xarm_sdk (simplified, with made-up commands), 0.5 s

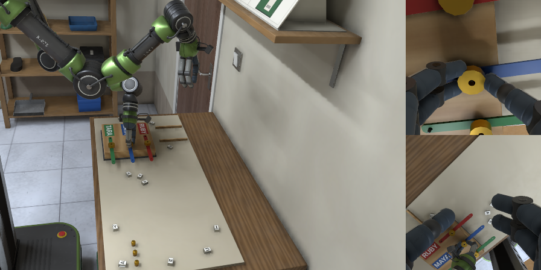R 664 -276 438, 10 -14 -99, -60 -80 5, 36, tips 0 -27 145, 12 26 146, -12 26 146. L 481 -73 75, 0 1 -100, -24 -97 -1, 17, tips 0 17 144, 12 -15 145, -12 -17 146. Base. Camera 322 -1465 957, 28 82 -51, 96 -27 10
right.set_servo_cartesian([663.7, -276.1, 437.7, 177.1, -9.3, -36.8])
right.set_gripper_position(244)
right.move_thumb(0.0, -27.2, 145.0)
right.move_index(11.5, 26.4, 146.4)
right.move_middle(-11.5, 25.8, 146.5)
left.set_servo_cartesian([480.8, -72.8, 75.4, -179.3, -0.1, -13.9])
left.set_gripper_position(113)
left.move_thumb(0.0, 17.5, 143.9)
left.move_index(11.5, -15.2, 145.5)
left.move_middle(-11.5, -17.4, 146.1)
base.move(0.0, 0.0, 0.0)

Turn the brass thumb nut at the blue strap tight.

right.set_servo_cartesian([663.8, -275.9, 437.6, 177.1, -9.3, -36.8])
right.set_gripper_position(245)
right.move_thumb(0.0, -27.3, 145.0)
right.move_index(11.5, 26.3, 146.5)
right.move_middle(-11.5, 25.5, 146.4)
left.set_servo_cartesian([479.0, -71.4, 76.3, -180.0, -0.1, -83.2])
left.set_gripper_position(7)
left.move_thumb(0.0, -5.0, 133.4)
left.move_index(11.5, 0.3, 139.0)
left.move_middle(-11.5, 2.1, 138.6)
